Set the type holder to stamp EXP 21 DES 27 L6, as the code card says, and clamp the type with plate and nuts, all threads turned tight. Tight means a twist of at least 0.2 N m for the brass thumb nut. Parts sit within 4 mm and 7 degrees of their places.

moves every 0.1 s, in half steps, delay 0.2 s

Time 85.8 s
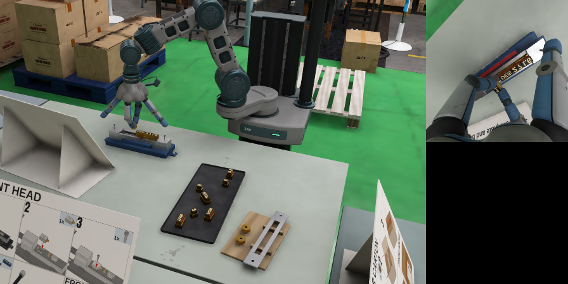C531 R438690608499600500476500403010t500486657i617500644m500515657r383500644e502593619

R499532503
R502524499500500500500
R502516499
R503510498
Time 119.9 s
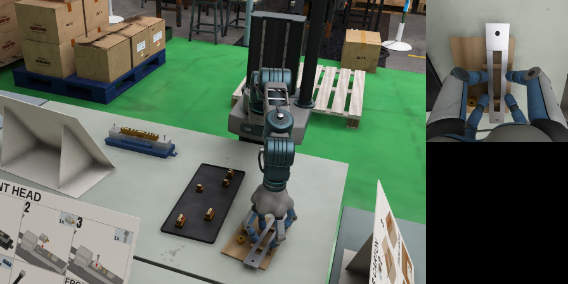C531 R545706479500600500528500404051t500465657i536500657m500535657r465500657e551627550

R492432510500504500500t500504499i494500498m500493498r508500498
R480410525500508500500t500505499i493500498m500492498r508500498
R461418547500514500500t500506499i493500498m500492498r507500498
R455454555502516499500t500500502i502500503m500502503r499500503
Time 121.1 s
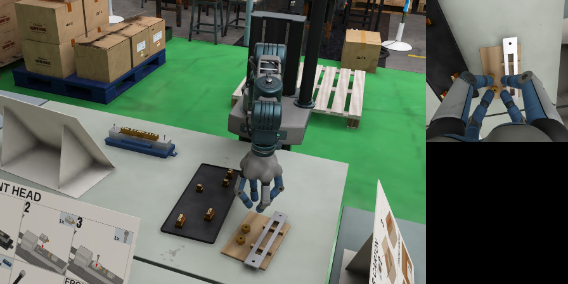C531 R537687489500600500519500402026t500478658i523500657m500522657r479500658e547611560

Rt500505500i496500500m500495500r505500500
Rt500505500i496500500m500495500r505500500
Rt500505500i496500500m500495500r505500500
Rt500505500i496500500m500495500r506500500
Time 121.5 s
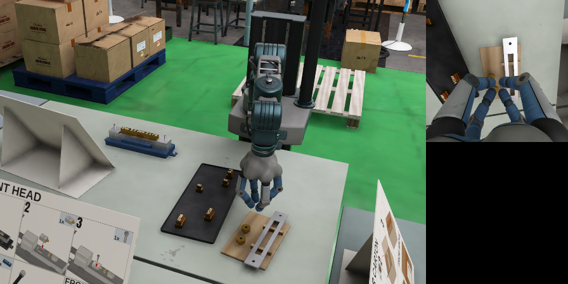C531 R537687489500600500519500402014t500484658i519500657m500517657r485500658e547612560

R503506498t500506500i496500500m500495500r506500500
R507516493500498500500t500506499i496500500m500495500r506500499
R510522489500496500500t500506499i496500500m500494500
R510524486500496500500i495500500m500493499
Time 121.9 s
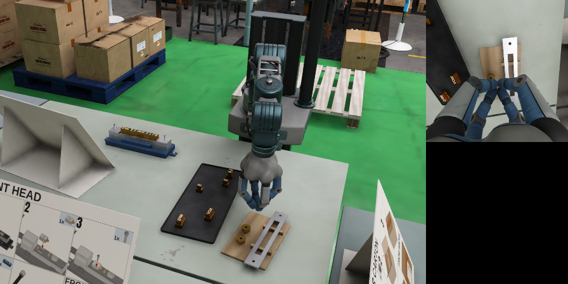C531 R537688488500600500519500402005t500489659i514500657m500512658r489500659e547612559

R510524486500496500500i494500500
R511524488i494500499r506500498
R511524488498496501500t500506497i495500497m500493496r507500496
R510526489t500507496i493500496m500490495r509500495
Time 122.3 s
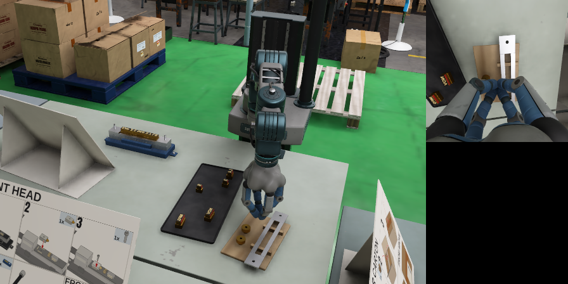C531 R540693486500600500522500402002t500490659i512500659m500511660r489500660e548615556

R508526487500496500500i493500496
R510524486500496500500
R511524488500496500500
R511524488t500506497m500491496
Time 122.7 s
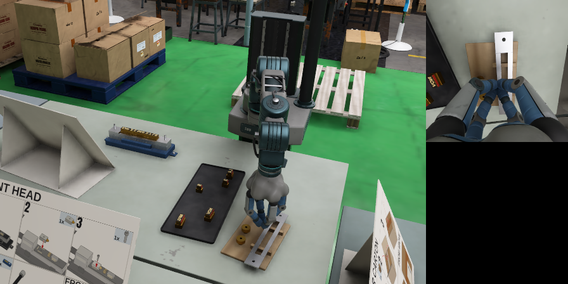C531 R542699483500600500524500403001t500490659i512500658m500510659r489500659e549619554

R511524488500496500500r508500496
R511524488
R508518490497498499500m500492496
R502510496t500505497r507500496
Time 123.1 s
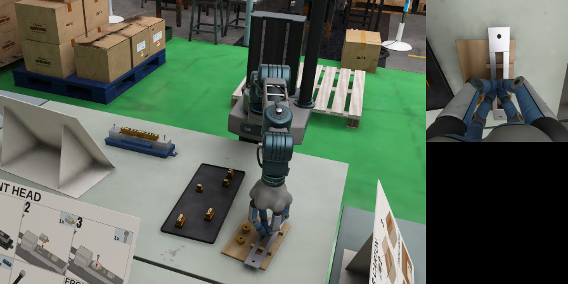C531 R544704480500600501527501404001t500490659i512500658m500510659r489500659e550624551

R501510497500498500500t500511494i486500492m500484491r515500491
Rt500516491i478500487m500476485r523500486
Rt500518490i476500485m500474483r526500484
R502508499
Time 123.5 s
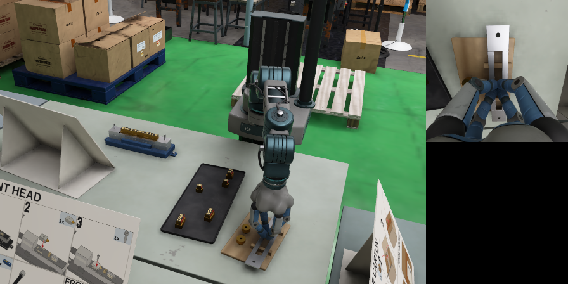C531 R545705479500600500528500404000t500491658i511500658m500509659r490500658e551626550

R502504499t500513492i481500488m500479486r521500487
R502496499t500494498i501500496m500501495r500500496
R500490500t500474501i524500500m500525499r476500500
R500488500t500464501i530500500m500532499r472500499
R498492501t500474501i528500502m500529501r471500501
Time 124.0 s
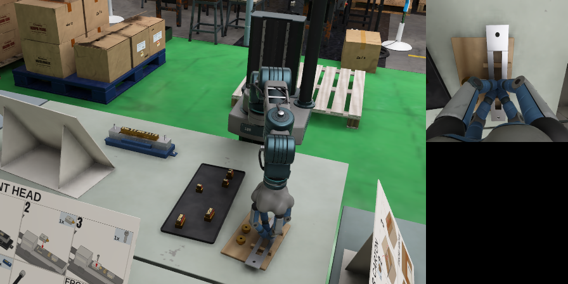C531 R545704479500600500528500404004t500488657i512500656m500511657r488500657e551626550

Rt500488499i516500500r483500500
hold
R500498500
hold
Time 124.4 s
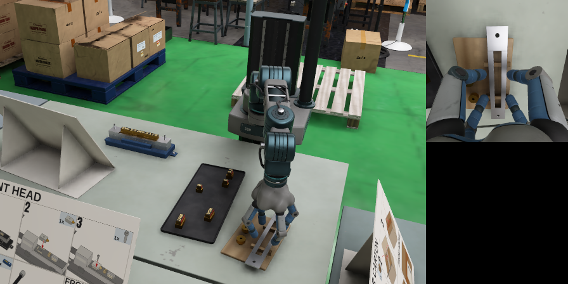C531 R545703479500600500528500404065t500457658i542500658m500541658r459500658e551625550

hold
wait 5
R500502500
R502506499500498500500
R502514499
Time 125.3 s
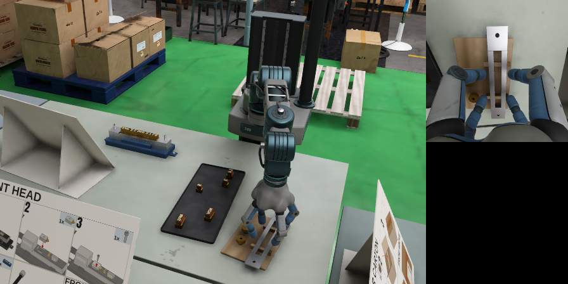C531 R545703479500600500528500404067t500457658i543500657m500543658r457500658e551625550

R502520499
R500518500
R500512500
R500506500
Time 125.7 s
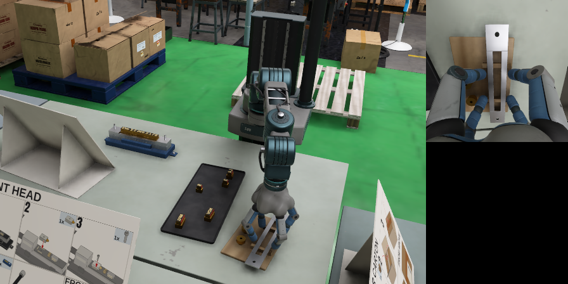C531 R545706479500600500529500404067t500457658i543500657m500543658r457500658e551626550

hold
hold
R500500500
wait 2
Rt500506500i495500500m500495500r506500500
hold
Rt500506500m500495500
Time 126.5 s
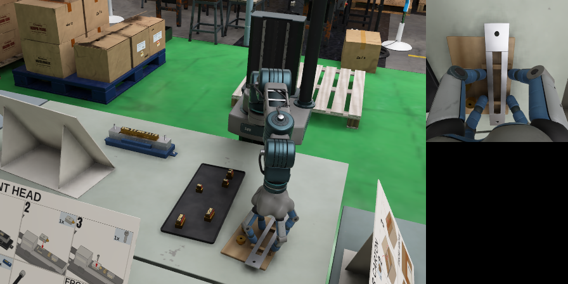C531 R545707479500600500529500404067t500457658i543500657m500543658r457500658e551627549

Rt500502500i499500500m500498500r502500500
Rt500507498i491500498m500489497r510500497
Rt500513495i482500494m500480493r519500493
Rt500517493i476500491m500475490r524500490
Rm500476491r522500492
Rt500511496i482500493m500481493r517500494
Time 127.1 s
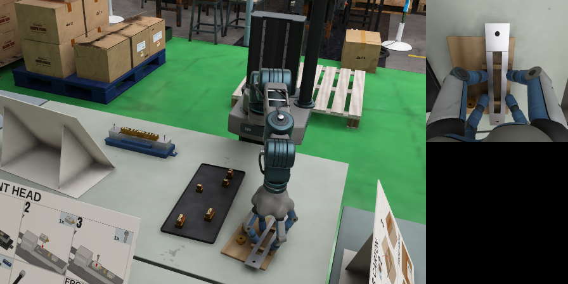C531 R545707479500600500529500404056t500463657i538500657m500538657r463500657e551627550

Rt500511497i483500494m500482494r518500494
R500506500i482500493m500481493r518500493
R500500500
R500488500t500511496
R500468500
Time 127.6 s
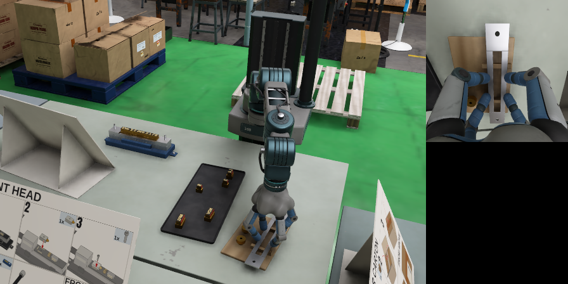C531 R545706479500600499529499404046t500468656i533500656m500533656r468500656e551626550

R494440506
R486416516500504500500
R469416537502512499500
R447436565502518499500
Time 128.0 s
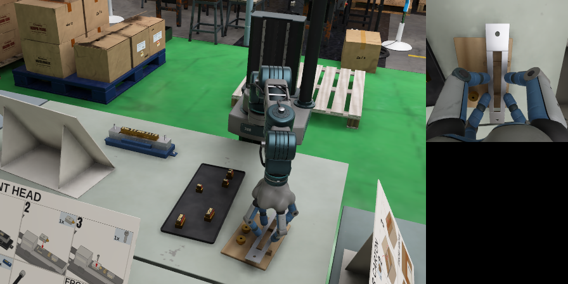C531 R545700479500600500529500404046t500468656i533500656m500533656r468500656e551624551

R431464585500524500500
R426484591500526500500
R425496594502528499500
R423498595502530499500
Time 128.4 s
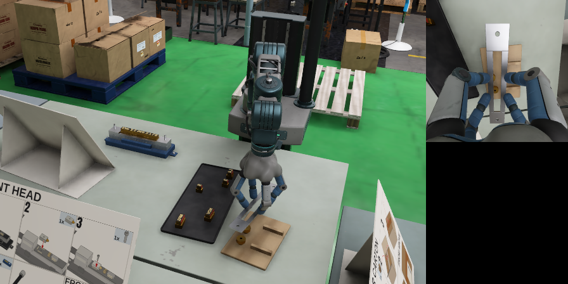C531 R535686492500600499517499401046t500468656i533500656m500533656r468500656e546609562

R423498595503532501500
R424498592503532501500
R426498591502532499500
R425498594502534499500
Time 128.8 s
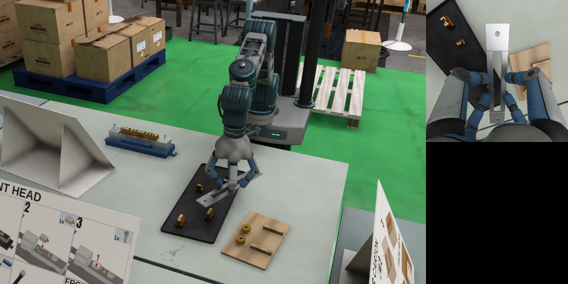C531 R518686512500600499494499400046t500468656i533500656m500533656r468500656e540598578

R425498594501536502500e488484548
R424498592501536502500
R426498591502536499500
R422498593502536499500
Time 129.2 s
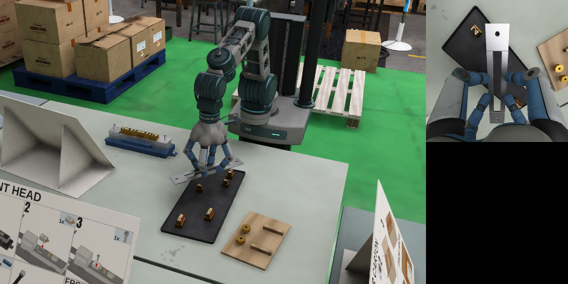C531 R502686533500600499469499405046t500468656i533500656m500533656r468500656e536593590

R424498592503534501500
R427498593501534502500
R425500594500534500500
R424500592502534499500
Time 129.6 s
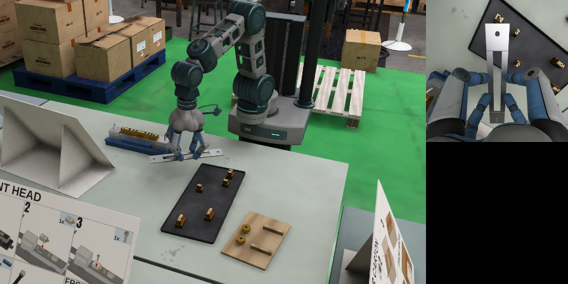C531 R485686553500600500444500417046t500468656i533500656m500533656r468500656e532590600

R424498592502532499500
R426498591501532502500
R426498591501530502500
R427498590500528500500
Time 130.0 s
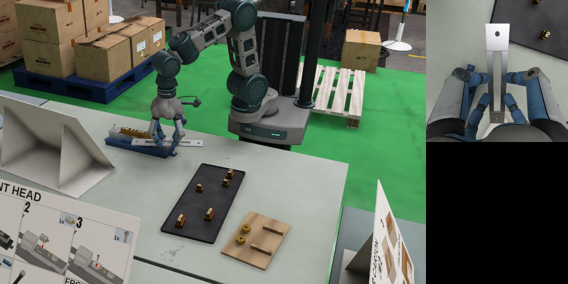C531 R469686573501600500425500434046t500468656i533500656m500533656r468500656e525590607

R433500584500524500500
R439502575501520502500
R448506563501516502500
R457512554500512500500
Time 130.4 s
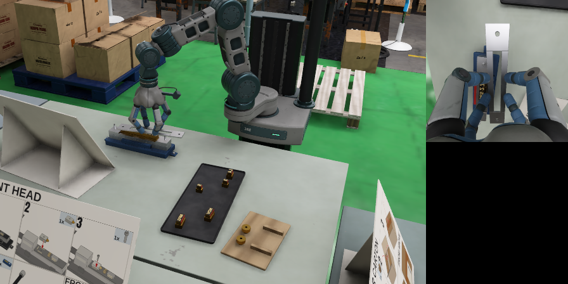C531 R453686593501600499413500451046t500468656i533500656m500533656r468500656e516591613

R468520540500508500500
R483528521501506502500
R495524508
R499510503
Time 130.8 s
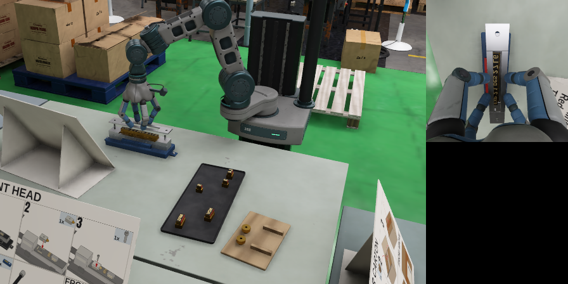C531 R444689605501600499409500459046t500468656i533500656m500533656r468500656e507592616

hold
hold
hold
hold
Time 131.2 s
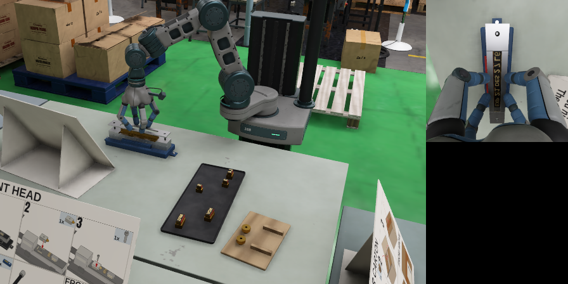C531 R443692606500600500408500461046t500468656i533500656m500533656r468500656e505593616

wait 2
R502496499
R503494498
R502498499
R500504500
R500506500503498498500
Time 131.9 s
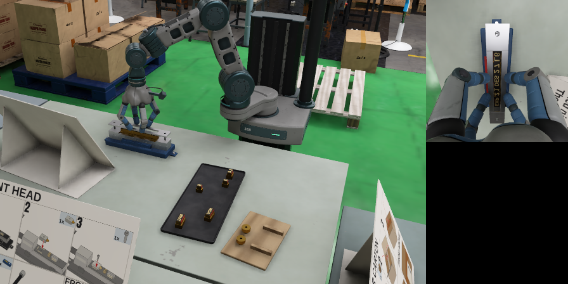C531 R443692605500600500408500460046t500468656i533500656m500533656r468500656e506593616

R502504496508498497500
R500504493513500494500
R497504492515500493500
R498504494511500495500
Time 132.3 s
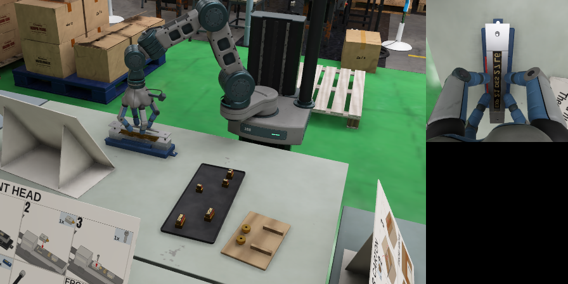C531 R443693605501600504408503460046t500468656i533500656m500533656r468500656e505593615

hold
hold
R499502496
R501506497
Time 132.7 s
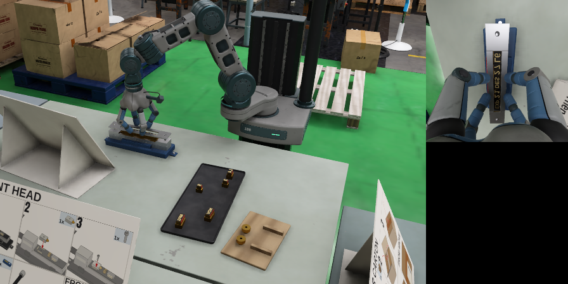C531 R443694605505599511409509461046t500468656i533500656m500533656r468500656e502595612

R500506500
R502502503498500501500
R503500505493500504500
R503502505489500505500
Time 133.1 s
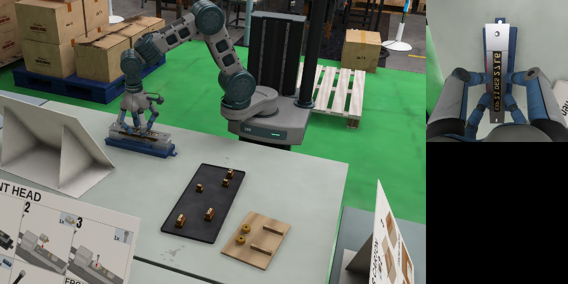C531 R443695605505599510409508460046t500468656i533500656m500533656r468500656e502595612

R502506503486500504500
R501510502486500504500
R500510500
R500508500
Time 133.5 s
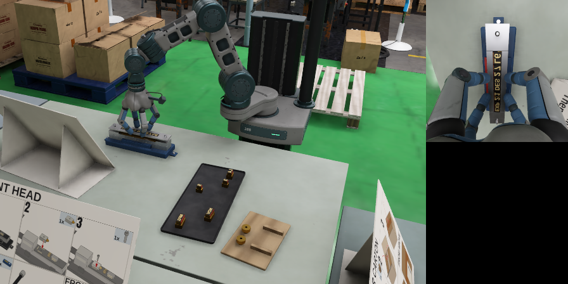C531 R443696606501600502408502460046t500468656i533500656m500533656r468500656e503594615

hold
hold
R500500500i482500493
Rt500507498i487500496m500487496r513500496
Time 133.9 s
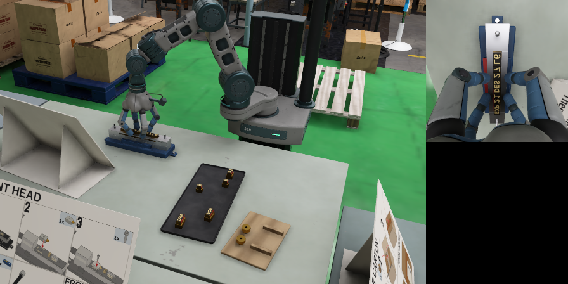C531 R443698606500600500408500460046t500468656i533500656m500533656r468500656e503594616

Rt500499500i498500499m500498499r502500499
Rt500493501i505500501m500505501r494500501
Rt500492502i507500502m500507502r492500502
Rt500493502i507500502m500508502r491500502
R500498500t500498501i503500501m500506501r496500501
R500482500m500502500r499500500
R500464500m500499500
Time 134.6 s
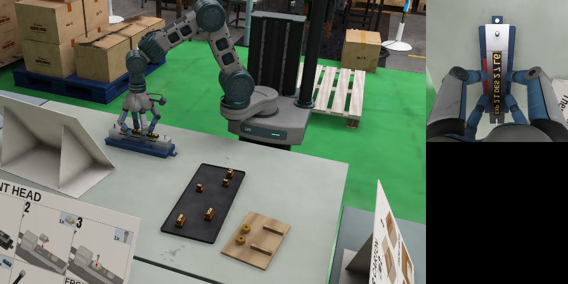C531 R443698606500600500408500460059t500460658i539500657m500539658r461500657e503594616

R500460500
R500466500
R500480500
hold
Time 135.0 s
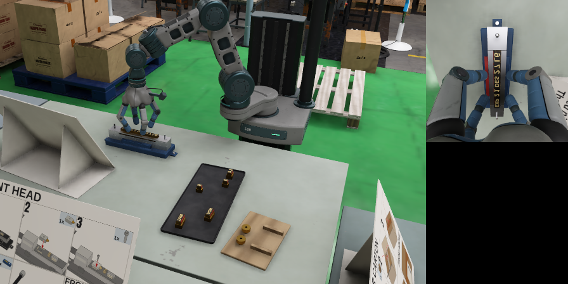C531 R443691606500600500408500460061t500460658i540500657m500540658r460500657e506593616

hold
hold
Rt500497501i504500501m500503501r496500501
Rt500485504i521500504m500516504r479500504
Rt500469504i553500499m500535504r445500498
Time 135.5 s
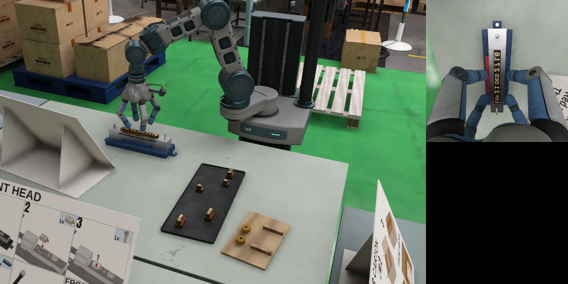C531 R443689606500600500408500460060t500460658i540500657m500540658r460500657e507592617

Rt500458500i566500489m500545500r430500486
Rt500463496i556500483m500539496r443500482
Rt500477495i533500485m500524495r469500485
Ri520500487r485500490
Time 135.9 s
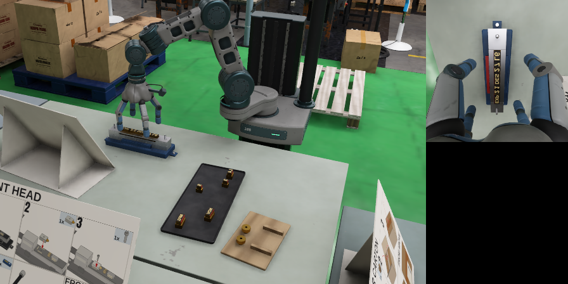C531 R443689606500600500408500460135t500423661i595500656m500577662r402500655e507592617

Ri512500491r490500492
hold
R508494490500498500500t500512500m500489500
R522484471500494500500i502500498
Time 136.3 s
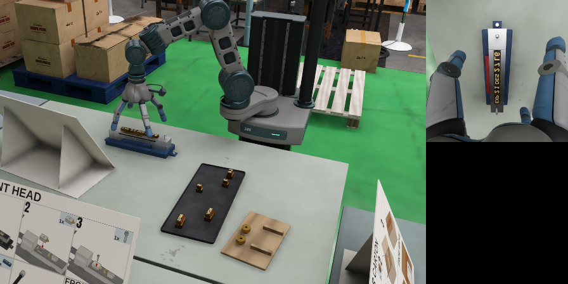C531 R443689606500600500408500460160t500407657i622500640m500593658r379500641e507592617

R540482448500486500500t500511500m500489500r499500499
R556488425500478500500t500511499m500490499
R567496411500472500500t500511500m500490500
R570498407500468500500t500512500m500489500
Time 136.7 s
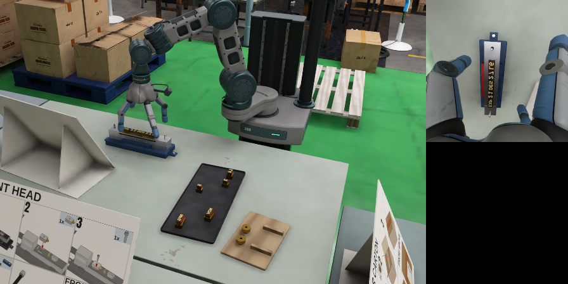C531 R449686597500600500412500453142t500420658i624500638m500581658r376500638e512591615

R570500407500466500500t500512500m500489500
R571500404500464500500t500512500m500489500
R571500404499460498500t500512500m500489500
R572500405499458498500t500512500m500489500
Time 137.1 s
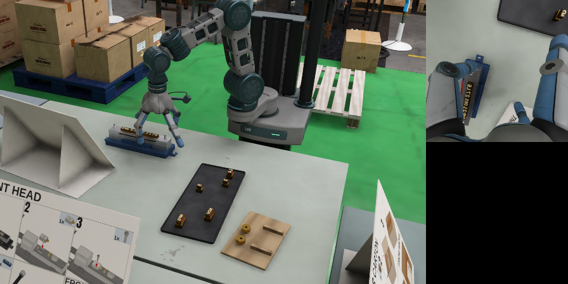C531 R465686577499600500426500433113t500436657i624500638m500568658r376500638e522590609

R570500407500458500500t500512500m500489500
R571500404500456500500t500512500m500489500
R571500404499456498500t500512500m500488500
R570500407499456498500t500512500m500488500
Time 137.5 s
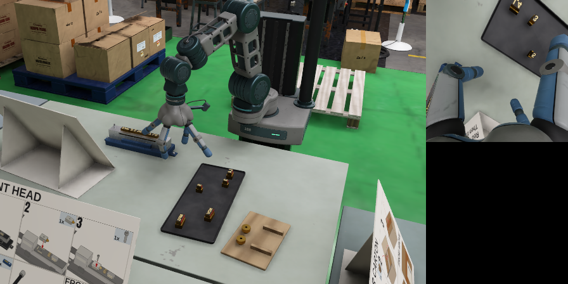C531 R480686556500600501450500413085t500451658i624500638m500555658r376500638e528590602

R570500407500456500500t500512500m500487500
R572500405500456500500t500505500m500487500
R571500404497456499500t500505500m500487500
R572500405497458499500t500504499m500495498
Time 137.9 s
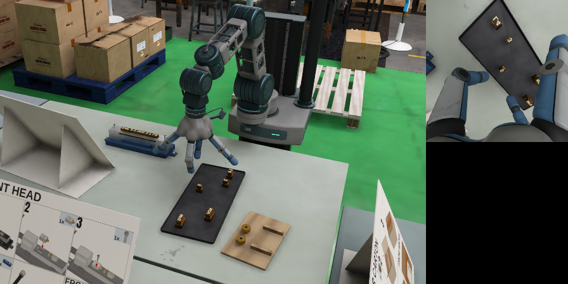C531 R496686535500600501482501402056t500466658i624500638m500541658r376500638e531592592

R572500405498460501500t500511497i497500502m500489496r502500502
R572500405500460500500t500503499i499500500m500495498r500500499
R569500405499462498500t500505498i497500503m500487496r502500502
R567502409497466499500t500498501i502500499m500501501r499500499
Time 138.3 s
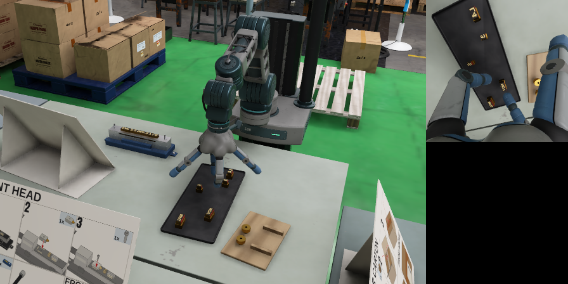C531 R512686514500600501514501401036t500474656i623500639m500529656r377500639e535597580

R563508416497470499500t500504499i498500502m500495499r502500501
R555518426497476499500t500496502i502500498m500506503r499500499
R540532443498480501500
R527544464498484501500
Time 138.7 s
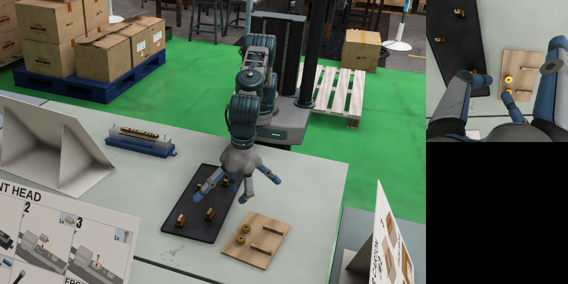C531 R526687495500600501538501408030t500476656i622500640m500524655r378500640e540606566

R514548481497490499500
R505544492497494499500
R499530498
R498514501
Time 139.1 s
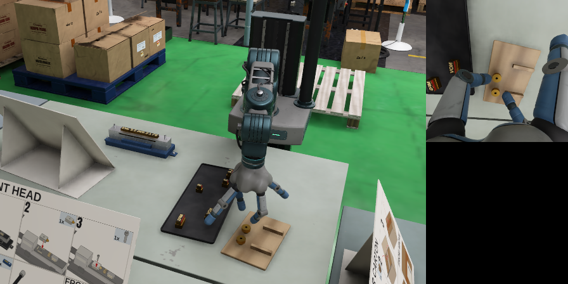C531 R531696488500600500548500412039t500471657i624500638m500529657r376500638e542615558

R498502501
hold
hold
hold
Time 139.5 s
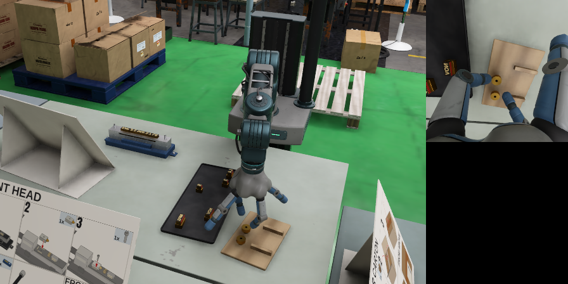C531 R531699488500600500548500412039t500471657i624500638m500529657r376500638e542616557

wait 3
R498514501
R498528501
R497534499
R500532500
